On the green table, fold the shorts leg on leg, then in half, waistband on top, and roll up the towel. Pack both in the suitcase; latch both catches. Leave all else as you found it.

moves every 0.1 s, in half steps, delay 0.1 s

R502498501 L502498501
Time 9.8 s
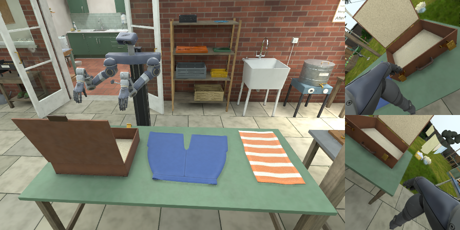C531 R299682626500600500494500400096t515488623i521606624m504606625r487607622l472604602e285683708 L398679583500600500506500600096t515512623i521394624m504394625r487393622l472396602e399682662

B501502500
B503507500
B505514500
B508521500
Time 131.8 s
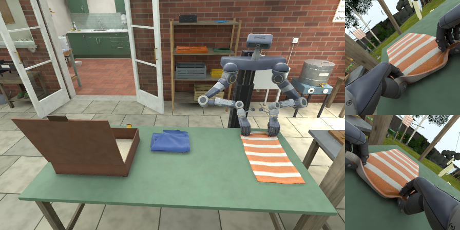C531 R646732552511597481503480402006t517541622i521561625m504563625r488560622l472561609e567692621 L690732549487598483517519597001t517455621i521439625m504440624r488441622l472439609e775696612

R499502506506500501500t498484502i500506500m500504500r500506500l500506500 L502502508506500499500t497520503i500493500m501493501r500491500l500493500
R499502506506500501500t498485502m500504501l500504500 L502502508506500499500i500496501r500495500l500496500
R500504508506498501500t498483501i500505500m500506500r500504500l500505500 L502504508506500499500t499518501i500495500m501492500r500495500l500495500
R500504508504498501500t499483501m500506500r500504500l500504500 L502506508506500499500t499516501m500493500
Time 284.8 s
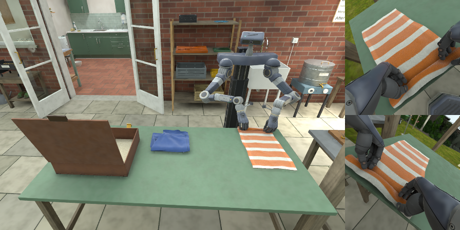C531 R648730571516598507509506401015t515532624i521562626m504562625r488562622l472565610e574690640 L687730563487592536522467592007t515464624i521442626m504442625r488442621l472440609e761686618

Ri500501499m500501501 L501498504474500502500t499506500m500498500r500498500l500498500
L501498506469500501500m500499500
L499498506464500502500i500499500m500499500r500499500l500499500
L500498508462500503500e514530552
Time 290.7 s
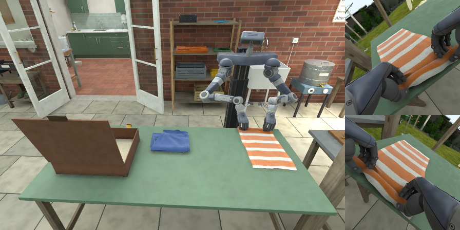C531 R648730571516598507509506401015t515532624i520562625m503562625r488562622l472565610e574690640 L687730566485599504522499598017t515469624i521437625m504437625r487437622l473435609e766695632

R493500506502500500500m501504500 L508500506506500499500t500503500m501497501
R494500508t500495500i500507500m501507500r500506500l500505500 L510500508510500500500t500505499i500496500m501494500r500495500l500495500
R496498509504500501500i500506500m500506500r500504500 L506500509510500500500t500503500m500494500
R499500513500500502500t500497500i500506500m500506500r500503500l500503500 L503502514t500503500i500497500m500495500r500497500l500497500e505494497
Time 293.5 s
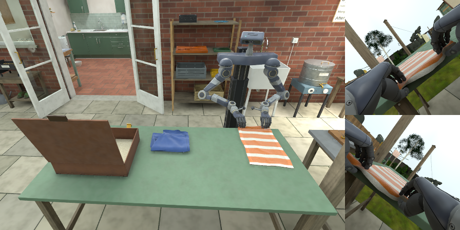C531 R648733579512578438510437423008t515540621i521562624m504563624r488561622l473563610e576704679 L689733576480578440521563575018t515469624i521437625m504436625r487438622l472436609e770704670

Ri499485495m500492498r500497500l500497500 Lt500495499m500502500r500503500l500503500e503498493
Lt501485495i500507497m500504498r500504500l500504500
Rt502519492 Lt502477491i499512496m500507497r500504500l500504500
Rt502518493r500499500l500499500 Lt502482494i499510497m500506498
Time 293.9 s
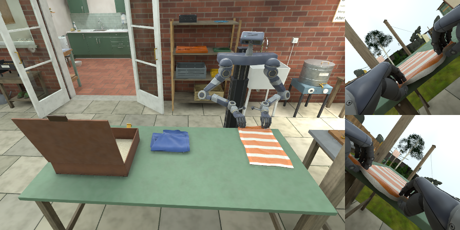C531 R648733579512578438510437423007t515540621i520561625m504562625r488558622l472560610e576704679 L689732576480578440521563575007t516462623i521440624m504439625r487442622l472440609e771704668

Rt502517494i500487496r500499500 Lt501487496i499508498
Rt502515494l500499500 Lt502489496r500501500l500501500
Rt502514495i500488496r500499500l500499500 Lt501490497r500502500l500502500
Rt501512496i499489497m501494498r500499500l500499500 Lt501494498i500506498m500505498
R499498496502500500500t502520492i499484495m501492497 L500500500502500500500t502486494i500511496m501507497
R501496496506500501500t503522490i499483494r500499500 L498498499506500501500t503477489i500516494m501510496
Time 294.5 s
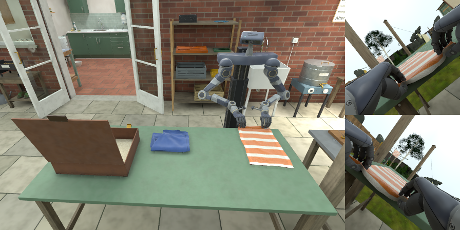C531 R648733579512578438510437423007t516539622i521561625m504561625r488557622l472558610e576704679 L689732576480578440521563575006t515460623i520440625m504439626r487444622l472443609e771704668

R501494496512502499500t503524489m500491496r500499500l500499500 L497494497512498499500t503476489
R501490494520502499500i499483493 L499490496520498497500
R500486490526500498500r500499500 L501486494528500498500t503476489i499516494m500510496r500501500
R497480488533500499500t503525489l500499500 L500482492533500499500m500511496l500501500
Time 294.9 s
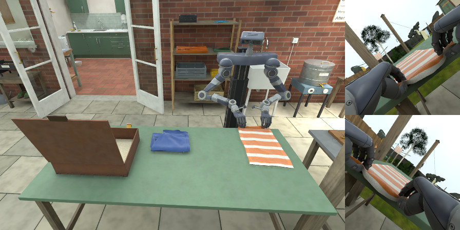C531 R648732579512583446510445417007t516539622i521560625m504560625r488555622l472557610e576704675 L688731576481583448520555581004t516459622i521441625m504439626r487445622l472444609e771703664

R497480488536500498500r500499500e488480431 L498482492536500498500t503476488i498517494r500502500
R502482491536498498500i500483494m501492497 L498484492538500497500e507470422
R500482490534500498500t503525489r500499500l500499500 L498486492536500498500t503475488m501511496l500501500e505466423
R500484490534500498500 L500486490534500498500i500517493
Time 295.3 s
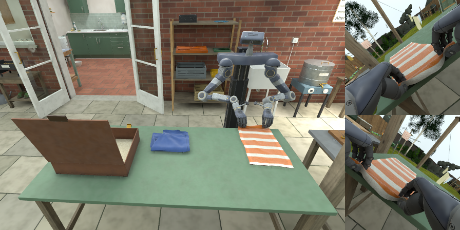C531 R648729577514594470509469405005t515539623i520559625m504559625r488554622l472557610e573700662 L688728574483595472522531593004t515460623i520441625m504441626r487447622l472444609e773698649

R501488487534500498500t503526488i499483493m501492497r500499500l500499500 L499488486534500498500t504474487r500501499l501502500
R500490482534500498500i498482493m500491496r500499500l501499500 L498490482535500500500i500517493
R499492480536500496500t503527487m500491497 L497492480535500500500t503473487
R500492482534500496500r500499500 L498492482534500498500
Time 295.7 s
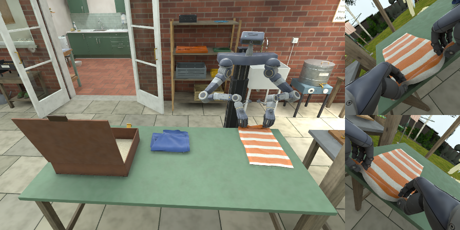C531 R647726574515599496509495401005t516538623i521558625m504559625r488553622l472555610e574694646 L688726571484599498522505597003t516460623i521442625m505441626r487448621l473446610e772691634

R498496482534500498500l500499500 L498496482534500498500
R498500482534500498500t504528487r500499500e512464444 L500500482534500498500m500510496e478466448
R499502480532500497500m501492497e515466449 L499504480534500496500e475468453
R499504480532500497500 L499504480532500497500e470474458
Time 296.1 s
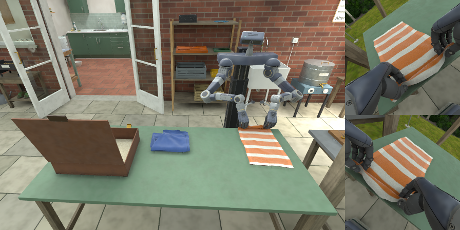C531 R647725570517596523509522403005t515538624i519558625m504557625r488553622l473554610e576686634 L688725568486596525522478595003t515461623i520443625m504442626r487448621l473447609e767683621

R497506480531500499500 L498506482531500499500r500501500e469478462
R498508482529500499500l500499500 L498506482529500499500
R501508485526500498500 L500506484524500498500
R499508488522500497500t504530486 L499508488520498497500
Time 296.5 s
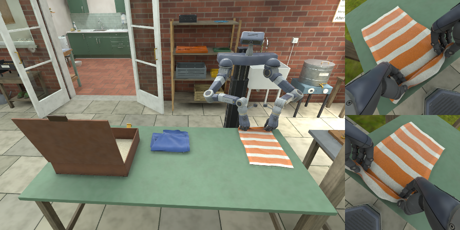C531 R647727566518587545510544411005t515537624i519557625m504557624r488552622l472554610e581681624 L687726564487587547522456587003t515461623i520443625m504443625r487449621l473447609e760678613

R497510488518500498500i501483494r500499500 L500510490518498498500i500516494
R500510490516500500500 L500512490516500498500
R501508494511500502500m500492497 L501510494512500499500
Ri499483493 Lt503471486i498516493m500510496l500501500
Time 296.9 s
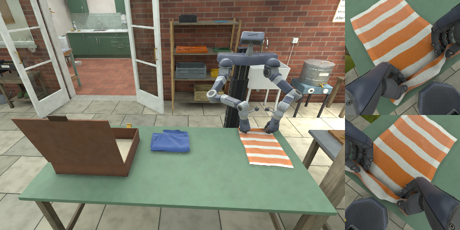C531 R647729564519579558510557419005t516536624i521556625m504556624r488551622l472553610e587679619 L687729561488579560521443579003t516461624i522444625m504443625r487449621l473447609e754676608

hold
Rt503532485r500499500l500499500 L500498502
hold
R499500502496500499500t502530487i497485494
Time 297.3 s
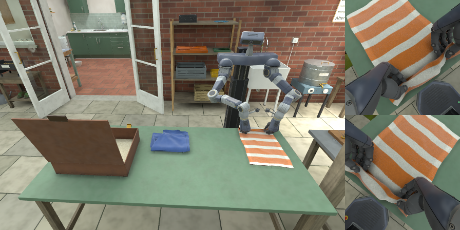C531 R647729563519578559510558419005t516536624i523556625m504556624r488551622l472553610e588678618 L687729561488578562521441578003t515462624i520444625m503443625r487449621l473448609e753676608

R500500502484500500500t501520493i497490497m501495499r500502500l500502500
R503498503472500502500t499505498i498499499m501500500r500507500l501505500
R503496503470500503500t499499500i499502500m500502501l500506500
R502494501472500502500t499497500i499504499m500504500r500508500l500508500e479510523
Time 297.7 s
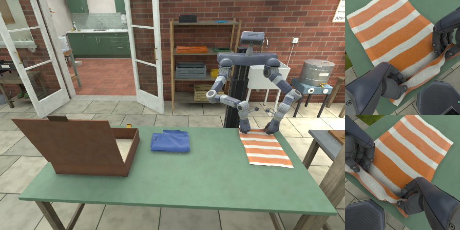C531 R647729563519585550510549413006t516536625i521557626m504557625r488553622l473554610e585681621 L687729561488578562521441578003t515462624i520444625m503443625r487449621l473448609e753676608

R502496501476500502500m500504500
R500498502478500501500t499496499i500504499m500505499r500505500l500506500
R500498502478500501500m500503500
R500496502478500501500t500497499r500503500l500503500
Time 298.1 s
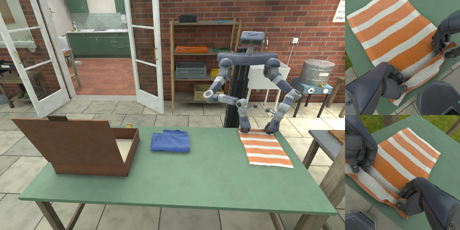C531 R647729562517593532509531405014t515532625i521562625m504562625r488561622l473562610e580683627 L687729561488578562521441578003t515462624i520444625m503443625r487449621l473448609e753676608

R501496504474500502500t500499500i500500501
R501496506471500501500i500502500r500499500l500499500e484516530 L500498502492500500500t504472487i500515494
R501496506471500501500t501505500i500499500m500499500r500496500l500496500 L499498502478500501500t502482494i501510497m501506498r500498500l500497500
R499496506472500502500t501510498i500496499m500497499 L499498504470500503500t501497499i501501499m501500499r500494500l499493500
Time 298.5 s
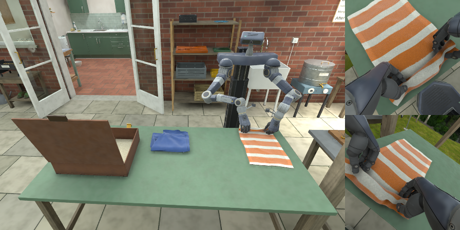C531 R647729562517598513509511401019t515529624i521564625m504563625r488563622l472565610e577687633 L687729561488579560521443580003t515462624i520444625m503443625r487449621l473448609e754676608

R501496506472500502500r500497500 L499496504472500502500t500503501i501498500m501499500r500493500l500492500
R501496506472500502500t501505498i500497499 L498496500476500502500t500505500i500497500m501497499r500492500l500492500
R499496506472500502500t501500500i499500500m500501500r500502500l500502500 L498498500478500501500t500505500i500497500e518506514
R499490506480500501500t500496501i500501500r500504500l500504500 L498498500478500501500t500506500i500496500m500496499r500495500l500496500
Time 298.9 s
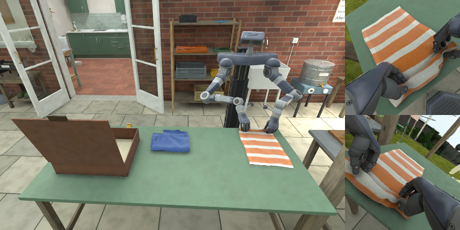C531 R648728562515598491509490401011t515536623i521562625m504561625r488559622l472561610e576693641 L687729560487590542521461590009t515465625i521441625m504441626r487442621l473440609e760680613

R501478506t499495502i500501501m500502501r500505500l500505500 L500496502478500501500t500505500i500497500
R502476510502500500500t499494501i500502500m500502500r500504500 L500496502478500501500t500503500m500498500l500498500
R503486522506500501500e492488494 L501496504474500502500t500499500
R501496533506500501500m500502500r500502500l500502500e492494502 L501496506472500502500t500499500l500499500
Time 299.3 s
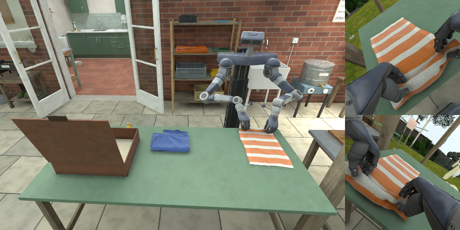C531 R648725563515597482509481402017t515531624i521563625m504563625r488563622l472565610e575695645 L687729560487595528522476595018t515470624i521437625m504437625r487437621l472436609e764682617

R502498534506500499500m500501500 L499496506472500502500
R501504529508500500500t500499500i500502500m500502500r500502500l500502500 L499496506472500502500r500499500l500499500
R501512514515500501500m500501500r500501500 L499496506472500502500
R501520504518500498500t500498500m500502500r500502500l500502500 L499496506472500502500i500499500m500499500e510522533
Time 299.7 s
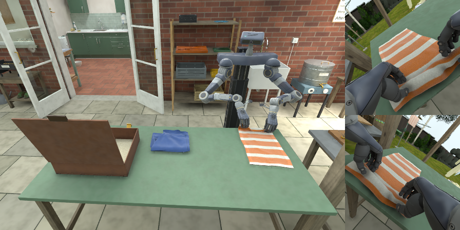C531 R648724570515598488509487401022t515528624i521565625m504565625r488566622l472568610e574694646 L687728559485599504522500598018t515470624i521437626m504437625r487437621l472435609e767687625

R500520502518500498500r500501500 L501496506472500502500
R500516502516500500500t500498500i500502500m500502500r500502500l500502500 L499490506480500501500m500500501
R501510504514500499500 L499478506
R500504502510500500500 L500476510502500500500t500501500m500499500r500499500l500499500
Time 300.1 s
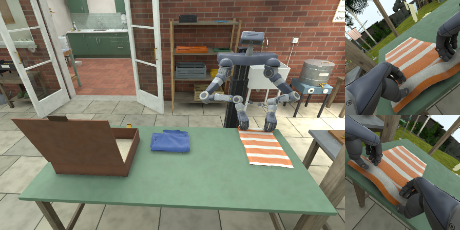C531 R648728571516599501509500400025t515527624i521567625m504567625r488568622l472570610e575693643 L687727560483597485522519596019t515470624i521436626m504436625r487436621l472434609e769692632

Rr500501500 L501486520506500501500m500500499
R500500502 L502496528506500501500i500499500m500499500l500499500
L503500532506500499500t500501500m500499500
L502504528508500498500t500502500i500498500m500498500r500498500l500498500e506494499
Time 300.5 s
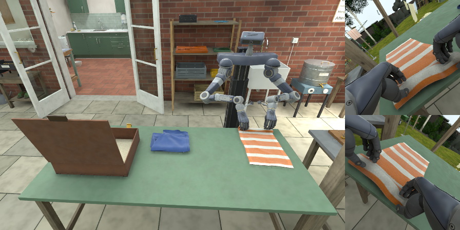C531 R648729571516599506509505401027t515526624i521568625m504568625r488569622l472570610e575692641 L687724563483598487522516596020t515471624i521436626m504436625r487435621l472433609e770692633

L501512514514500499500e501488487
L499518504518500498500t500502500i500498500m500498500r500498500l500498500
L499520502518500498500
L500518502516500500500t500502500i500498500m500498500r500498500l500498500
